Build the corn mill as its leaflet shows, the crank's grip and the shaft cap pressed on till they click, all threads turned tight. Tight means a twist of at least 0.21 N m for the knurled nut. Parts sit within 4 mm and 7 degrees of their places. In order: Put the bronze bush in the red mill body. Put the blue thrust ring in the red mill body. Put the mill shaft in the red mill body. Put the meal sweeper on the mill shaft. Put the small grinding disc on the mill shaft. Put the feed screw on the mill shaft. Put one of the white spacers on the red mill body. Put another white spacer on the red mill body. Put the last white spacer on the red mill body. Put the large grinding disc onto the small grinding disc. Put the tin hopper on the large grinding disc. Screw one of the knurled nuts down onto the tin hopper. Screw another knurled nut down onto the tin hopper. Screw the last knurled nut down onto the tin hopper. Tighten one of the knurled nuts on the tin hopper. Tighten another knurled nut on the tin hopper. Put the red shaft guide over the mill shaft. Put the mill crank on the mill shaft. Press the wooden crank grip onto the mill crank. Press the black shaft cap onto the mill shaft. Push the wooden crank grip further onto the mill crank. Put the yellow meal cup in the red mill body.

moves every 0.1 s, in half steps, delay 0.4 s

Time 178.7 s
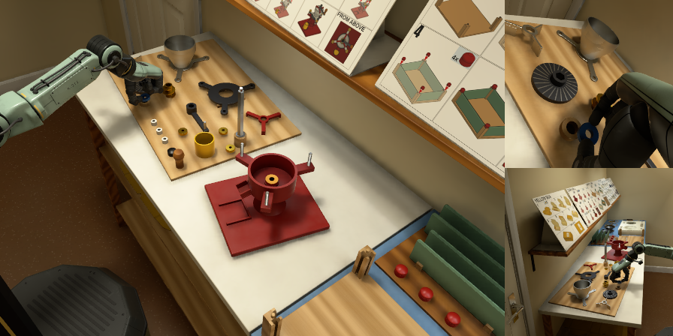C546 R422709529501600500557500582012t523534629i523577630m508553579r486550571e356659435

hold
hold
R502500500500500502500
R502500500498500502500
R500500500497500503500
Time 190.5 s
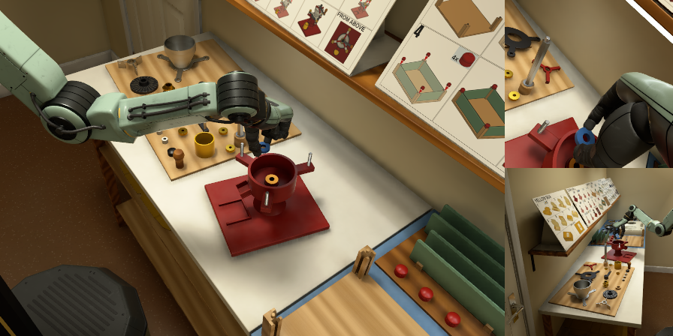C546 R513674431501600504557495582012t520534649i521578650m508553576r486551567e417636418

R498508502
hold
hold
R498506500
R498508500
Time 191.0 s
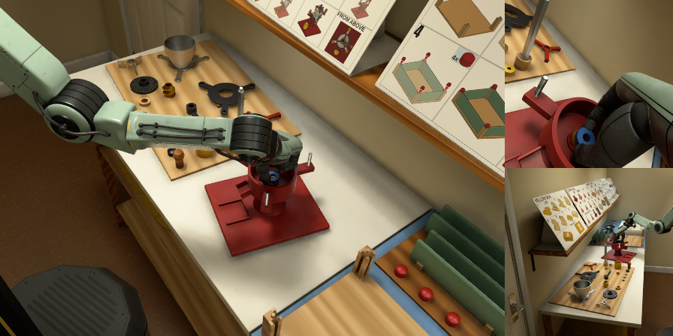C546 R516688428502600504557495582013t520534649i521578650m508554576r486551567e418635417

R498506500
hold
hold
R500500502500500502500t501508498i501492498
Rt500503499i500497499
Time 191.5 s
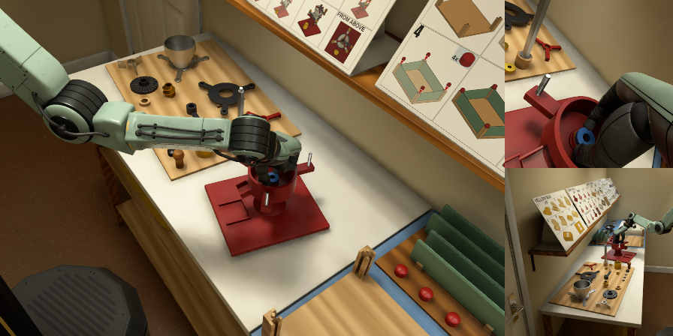C546 R516689428502600504557495582013t520534649i521578650m508554576r486552567e417635417

R500500500t500499500i500501500
hold
Rt500499500i500501500
Rt500499500
Rt500497500i500503500
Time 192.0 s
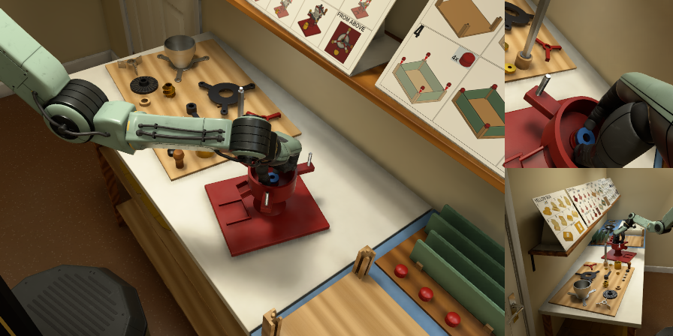C546 R516689428502600504557496582015t519533649i520580650m508554576r486552567e418635417

Rt500495500i499505500m500499504r500499503
Rm500498508r500499506
Rm500498509r500499506
Ri500500499m500500503r500499507
Rm500500503r500499506
R500498500i500499500m500500503r500499504
R500492500r500499502
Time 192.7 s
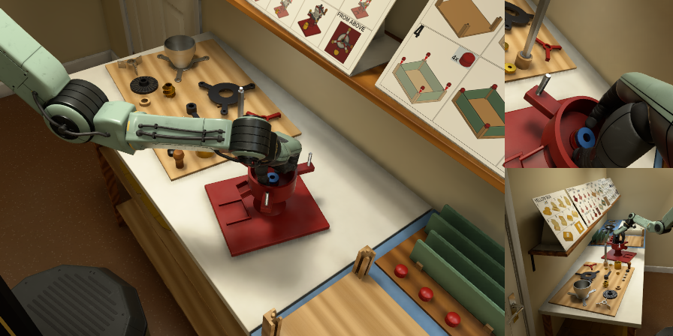C546 R516689428502600504557496582021t519529649i520585650m508552582r486550572e418635417

R498486500m500500503
R498484500m499501502
R500486500
R500492500m500501501
R500496500
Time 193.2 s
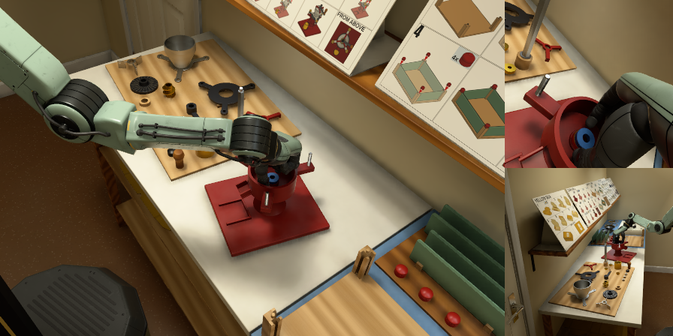C546 R516688428502600504557496582021t519528649i520585650m508551588r487549579e418635417

hold
hold
R499476504t500502500i500498500
R496454511500504500500i500497500
R490442529498514500500t501507499i501494499m500500498r500500499
R482442549498524500500t500502500i500498500m499500500r500500501
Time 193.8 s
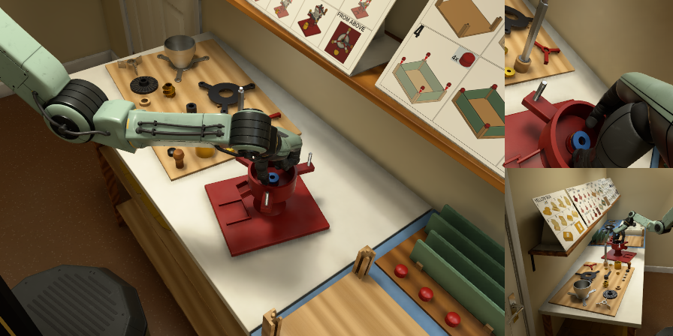C546 R515686428502600504557496582022t519528649i520585650m508552589r487548579e418635417

R477452564498530502500t500503499i500497499r500500501
R476466569500534502500t500499500i500501500m500500501
R476478571500534500500
R478482570498534500500
R478484568498534502500
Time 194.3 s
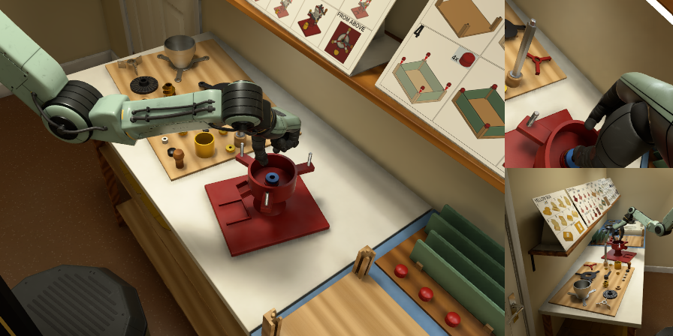C546 R513672436502600503568496573015t520532648i520581650m508552589r487548580e412640423

R476484571500534502500
R476484571500532502500
R476484571498532502500
R476484571498534502500
R476484569498534500500
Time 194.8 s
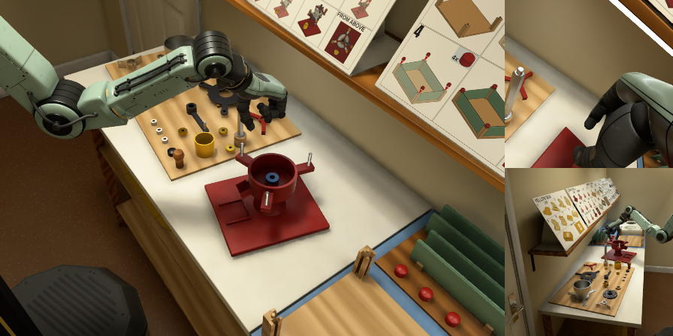C546 R506666455502600501588498547016t520532648i521581650m508552589r487548580e402647435

R478484568500532500500
R479486566500532502500
R483490553498526502500
R488496539498518502500
R494498520500508500500
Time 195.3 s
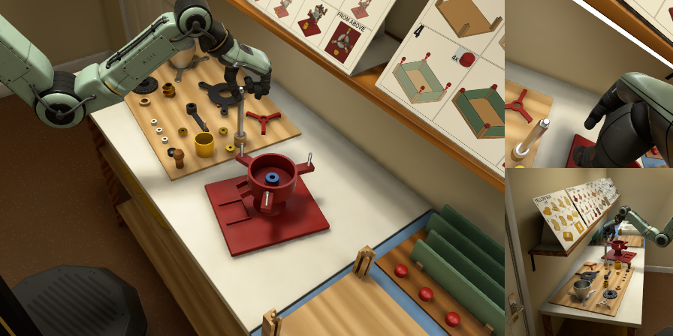C546 R500662475501600500599499515016t520532648i521581650m508552589r487548580e398648446

R497500505500502500500
hold
hold
R502516502
R502530502500502500500
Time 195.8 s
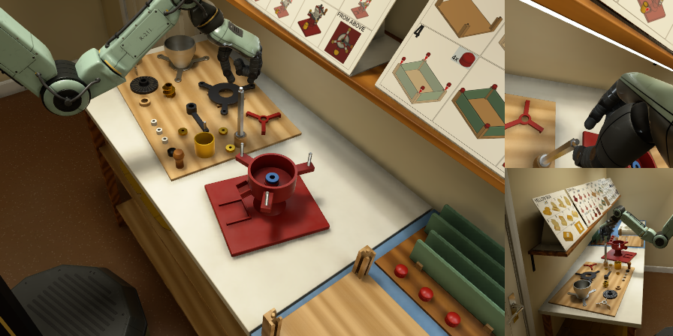C546 R496660486500600500600500497016t520532648i521581650m508552589r487548580e398647452

R500538500
R500536500
R500534500
R500528500
R500516500
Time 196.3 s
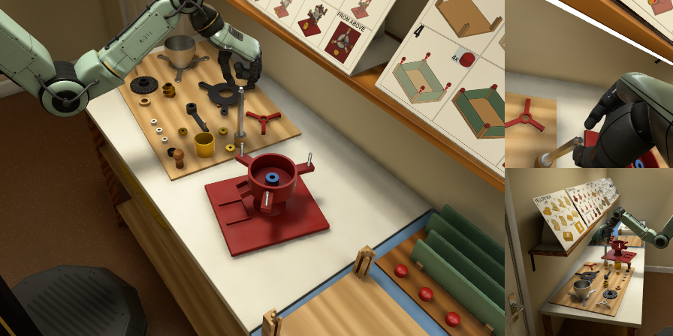C546 R497664486500600500600500496016t520532648i521581650m508552589r487548580e396648451

hold
hold
hold
Rt500502500i500498500
Rt500504500i500497500
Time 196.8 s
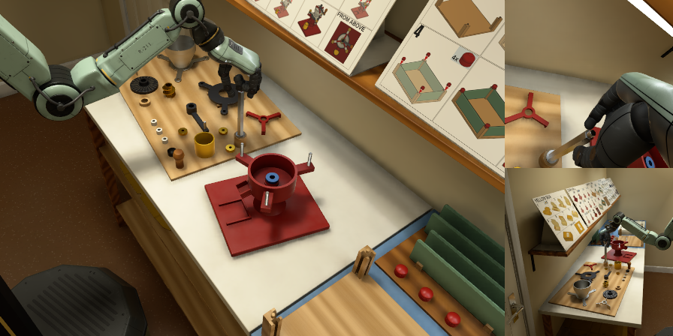C546 R497671486500600500600500496016t520532648i521581650m508552589r487548580e394649450

Ri500496500
Rt500503500i500496500
Rt499503500i500496500
Ri500496500
Rt500503500i501496500
Rt500503500i500496500
Rt500503500i500496500
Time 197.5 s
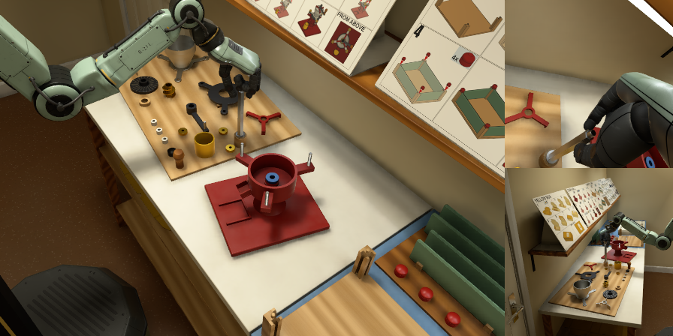C546 R497671486500600500600500496009t520536648i521577650m508552589r487548580e394649450

Rt500501500i500501500
Rt501504499i501495499r500500499
Rt501510497i502490496m500500496r500500496
Rt501514496i502485495
Rm500500496r500500496
R500486500m500500496r500500497
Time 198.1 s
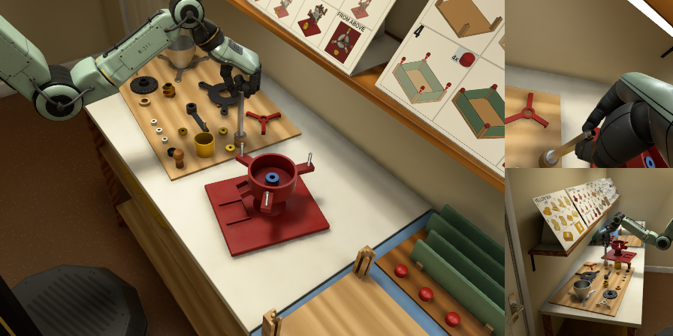C546 R497671486500600500600500496004t519540648i521572650m508552589r487548580e394649450

R500462500m500500496r500500497
R502434498m500500496r500501497
R504414489
R506414478500502500500t502514496m500500496r500501497
R509424467
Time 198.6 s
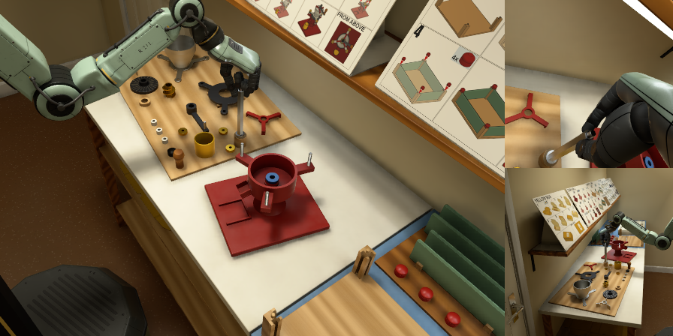C546 R497668486500600500600500496002t519541648i521570650m508553582r487549574e395648451

R515436454500504502500m500501497r500501497
R520442440500504502500
R524446429500504500500
R526450421500506500500m500500499r500501499
R527460415498508500500
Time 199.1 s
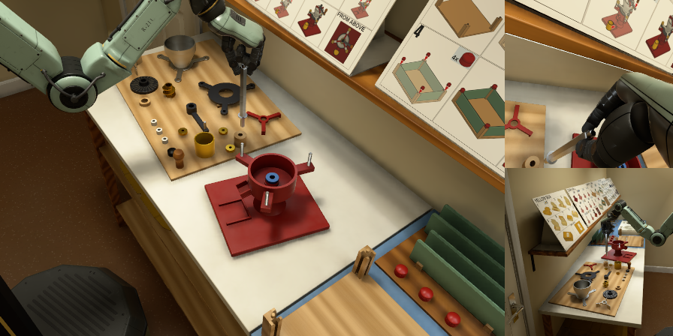C546 R500646477500600500600500494002t519541648i521571650m508553577r487550569e405643452

R530472412498508500500
R530484412500506500500
R528492410500506500500
R527496415500506500500
R524498423500506498500
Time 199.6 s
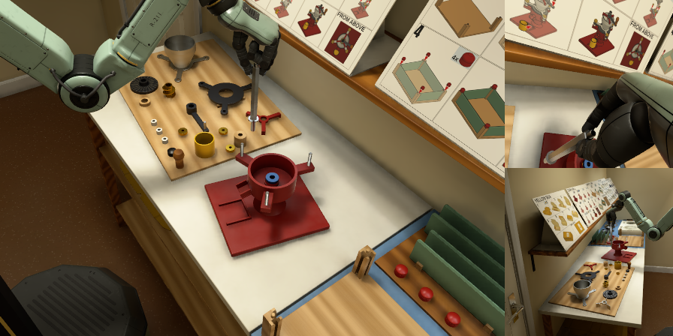C546 R507635454500600500599500488002t519541648i521571650m508554576r486551568e415638444

R519508437500506498500
R516524450
R511534465498502500500
R506534478
R502524491500502498500
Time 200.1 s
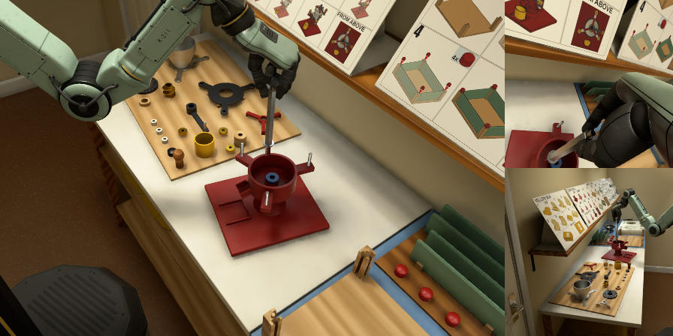C546 R514637432500600501599500483002t519541648i521571650m508554576r486551568e419636433

R500508498
hold
hold
hold
R500498498
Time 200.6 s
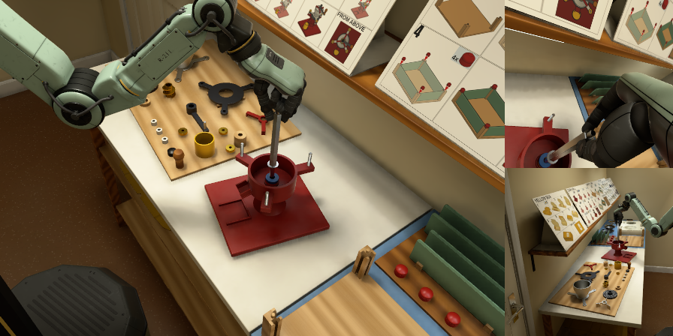C546 R516644428500600500598500482002t519541648i521571650m508554576r486551568e416638431

hold
R500498498
R500498498
R500500498
R500500498
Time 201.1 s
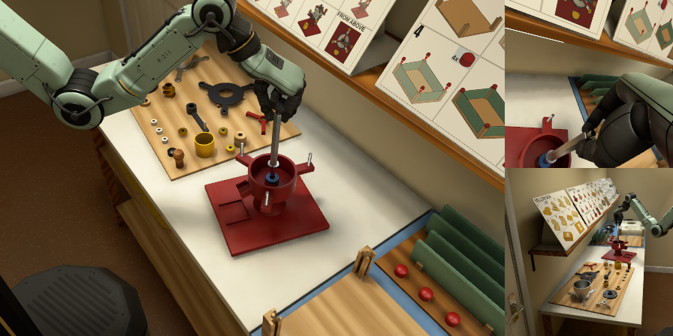C546 R516643428500600500598500482002t519541648i521571650m508554576r486551568e416638431

R500500498
hold
hold
hold
hold
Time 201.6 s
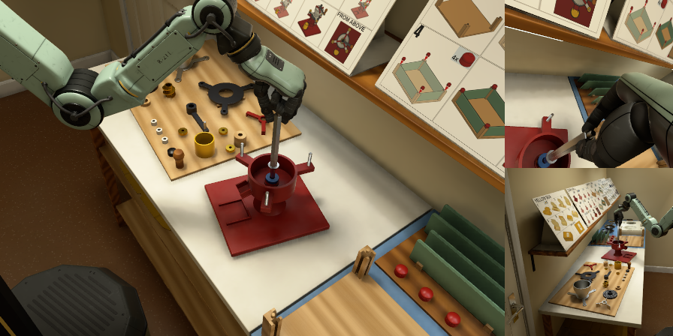C546 R516644427500600500598500482002t519541648i521571650m508554576r486551568e416638430

R500498502
R501498504
Rt503514496
R498496502
R498496502
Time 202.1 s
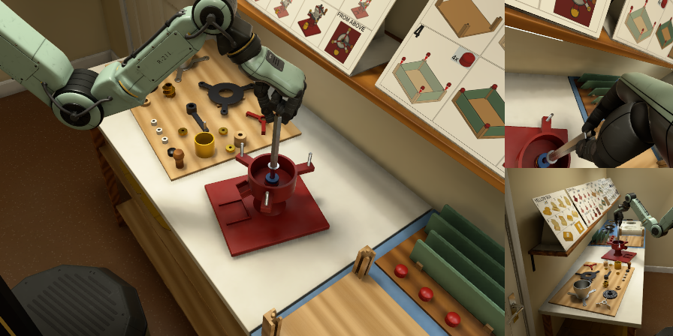C546 R516644427500600500598500482002t519541648i521571650m508554576r486551568e416638430

hold
R500498502
R500498502500500502500
hold
hold
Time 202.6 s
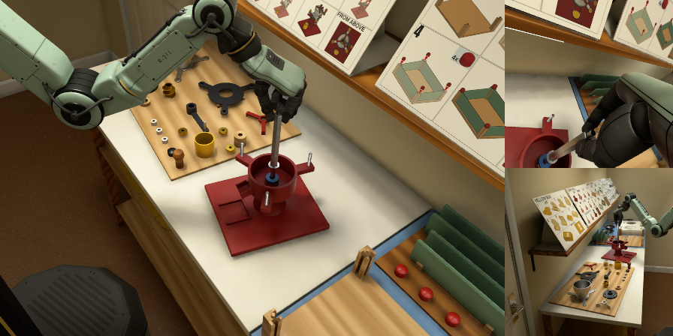C546 R516644428500600500598500482002t520541648i521571650m508554576r486551568e416638431

R498498498
hold
hold
hold
R500498498
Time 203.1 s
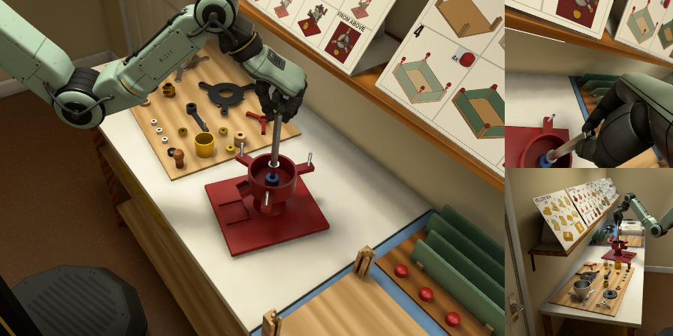C546 R516644428499600500598501482002t520541648i521571650m508554576r486551568e417637431

hold
hold
hold
hold
hold
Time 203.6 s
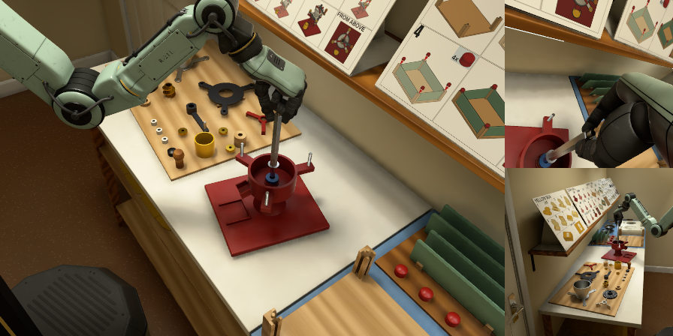C546 R516644428499600500598501482002t520541648i521571650m508554576r486551568e417637431

R500496498
hold
hold
R500500498
R500502498
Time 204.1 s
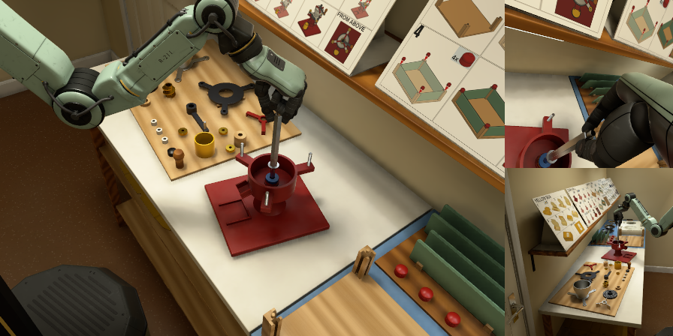C546 R516644428499600500598501482002t520541648i521571650m508554576r486551568e417637430

R498506500
R498508500
R498510500
R498514500
R500498500
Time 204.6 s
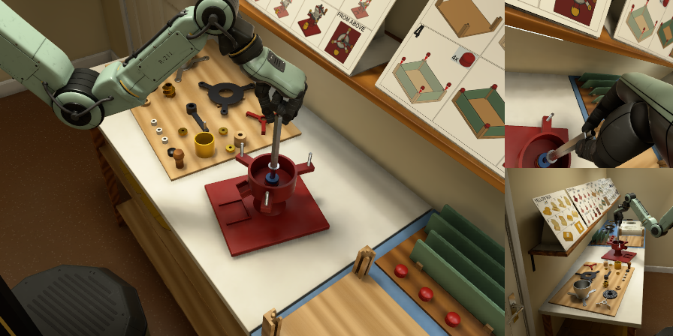C546 R516645427499600500598501482002t520541648i521571650m508554576r486551568e416638430

hold
hold
hold
hold
hold
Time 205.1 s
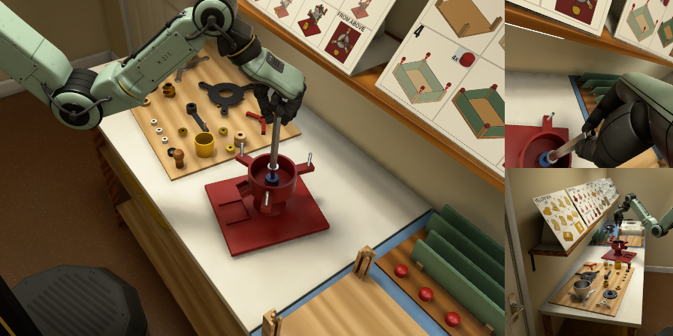C546 R516645427499600500598501482002t520541648i521570650m508554576r486551568e416638430

R500494500
R500490500
hold
hold
hold
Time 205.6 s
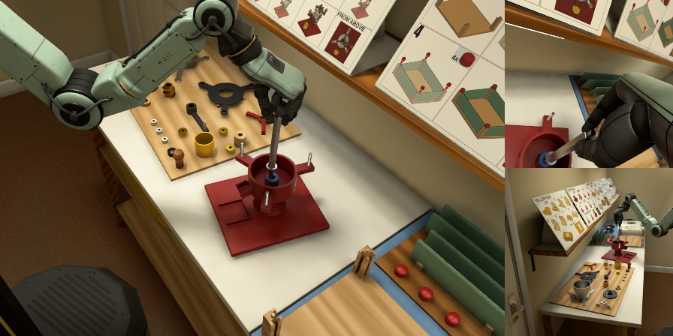C546 R516645427499600500598501482002t520541648i521570650m508554576r486551568e416638430

hold
R500496500
R500496502500500498500
hold
hold
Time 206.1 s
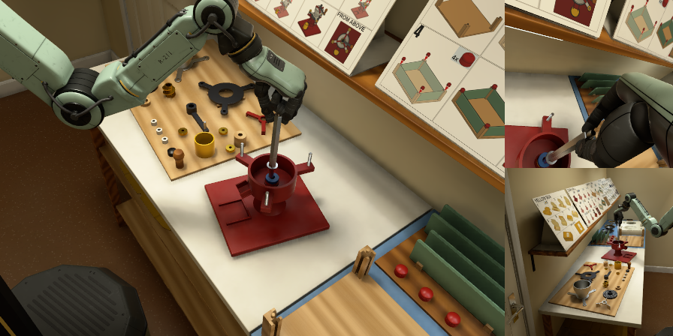C546 R516644427499600500598501482002t520541648i521570650m508554576r486551568e416637430

R498498502
R498498502500500498500
hold
hold
hold
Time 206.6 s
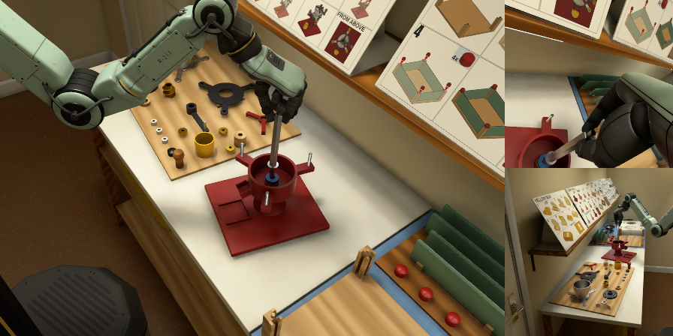C546 R516644428500600500598500482002t520541648i521570650m508554576r486551568e416638431

hold
hold
hold
R500498502
R500500502
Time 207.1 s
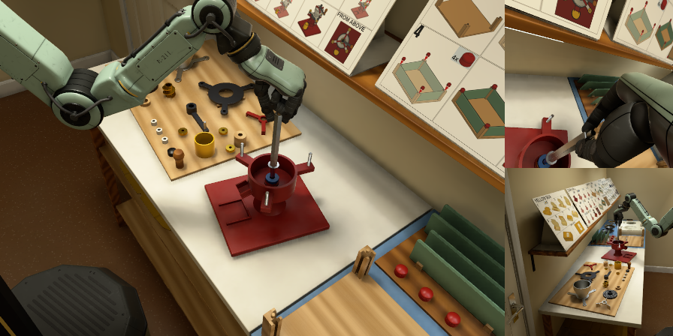C546 R516644428501600500598499482002t520541648i521570650m508554576r486551568e416638431

R500502500
R500506500
R500508500
R498510500
R498510500
R498508500
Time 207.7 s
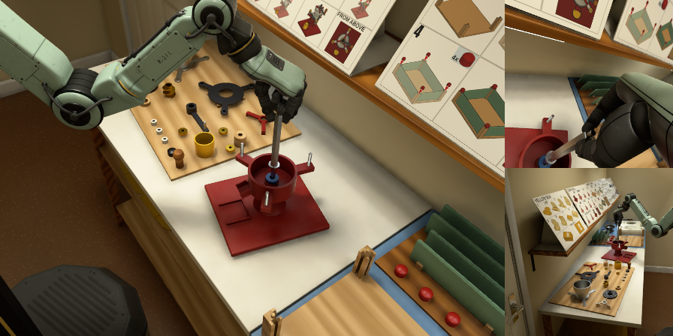C546 R516645428501600500598499482002t520541648i521571650m508554576r486551568e416638431

R498506500
R498508500500502500500
R498508500
R498508502502502498500
R498508500
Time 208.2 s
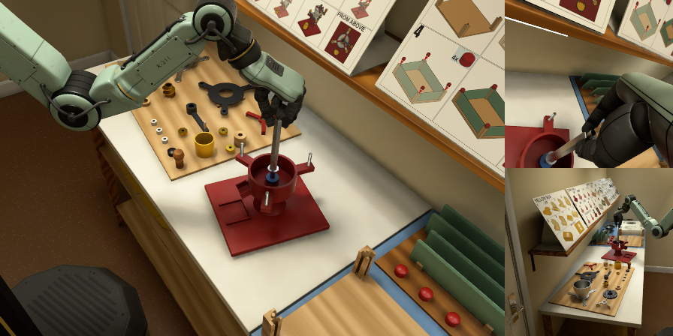C546 R516648428501600500598499482002t520541648i521571650m508554576r486551568e414639431

R498508500500502500500
R498508500
R498508500
R500508500
R500508500
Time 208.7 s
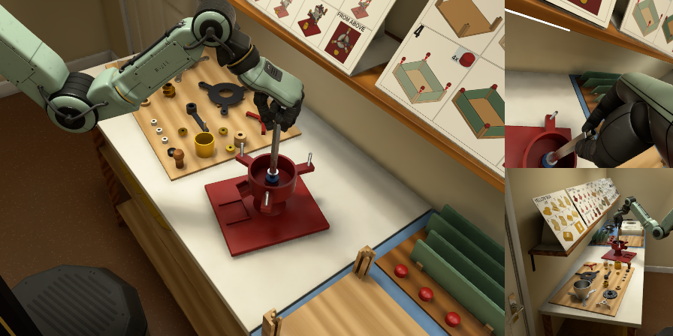C546 R516651428502600500598499480002t520541648i521571650m508554576r486551568e412641431

R498506500
hold
hold
hold
R500498500t501507498i501494498
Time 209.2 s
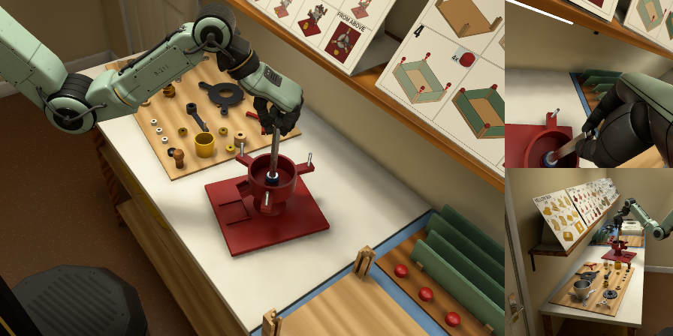C546 R516654428501600500598499479002t520541648i521571650m508554576r486551568e411642431

Rt501500500i500499500
R500496500t500499500i500501500
R498492500
R497472503t500499500i500501500
R492454510
R475452534502502500500t500495500i499505500m500500501r500500501
R454462561504504499500t500492500i499509500m500500502r500498505
R441490576506504501500t500490500i499511500m500499508r500499506
